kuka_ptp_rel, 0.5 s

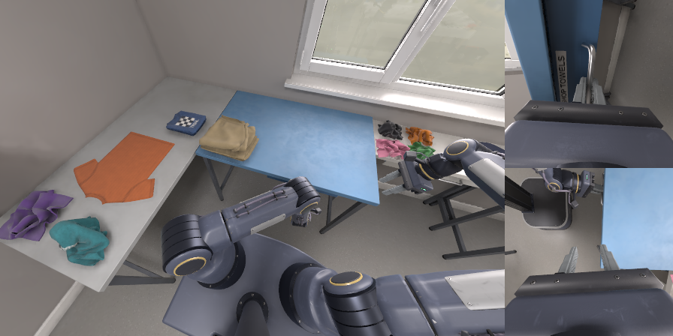R joints 53 39 48 81 -29 75 -98, 479 -361 991, -3 34 -94, 100 10 0, 43. L joints -45 108 -12 73 -127 59 77, 537 -109 691, 92 0 -40, -40 0 -92, 10. Torso joints 553. Base. Camera 40 20 1555, 53 18 -83, 32 -95 0

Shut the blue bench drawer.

L: PTP_REL {A1 0.34, A2 0.02, A3 -0.24, A4 -0.57, A5 -0.10, A6 -0.46, A7 -0.30}
L: GRIP(0.3)
